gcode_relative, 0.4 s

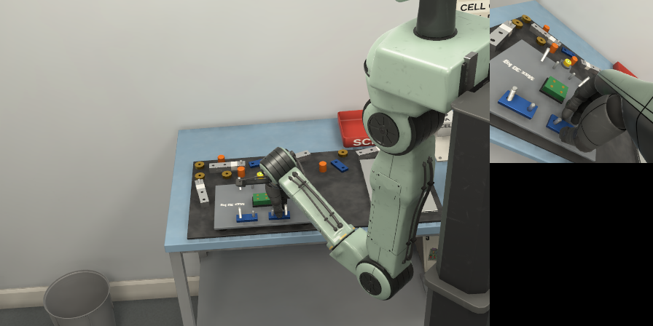R 505 -91 60, -1 -2 -100, 64 -77 0, 15, tips 20 39 149, 31 72 150, 8 73 150, -13 49 80. Base. Camera -502 911 1222, 61 -54 -58, -70 -71 -8

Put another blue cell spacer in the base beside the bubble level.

G91 G1 X2.3 Y-26.4 Z51.9 A0.6 B0.0 C-4.9 S15.1
